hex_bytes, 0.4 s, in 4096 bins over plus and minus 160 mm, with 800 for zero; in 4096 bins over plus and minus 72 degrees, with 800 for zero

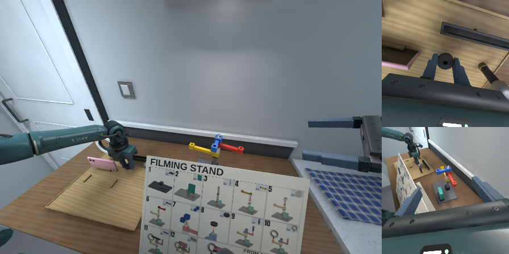R 288 181 242, -67 37 64, 61 -21 77, 110. L -299 479 419, 0 100 2, 98 0 -19, 32. Base. Camera 531, 0 53 85, 100 0 0

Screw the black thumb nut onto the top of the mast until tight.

800800800800800800000871991437806824757FEF800800800
